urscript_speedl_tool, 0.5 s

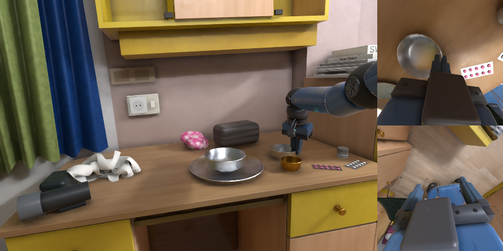R 834 316 433, 0 100 0, 81 0 -58, 94. L 405 310 837, 13 96 27, 67 11 -74, 5. Camera 1073, -1 21 98, 100 7 0

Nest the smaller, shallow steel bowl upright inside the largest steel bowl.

speedl(in_tool([0.000, 0.000, 0.000, 0.00, 0.00, 0.00]), a=5) # right
rq_move(0) # right
speedl(in_tool([-0.045, -0.056, -0.156, 0.04, -0.02, -0.14]), a=5) # left
rq_move(254) # left
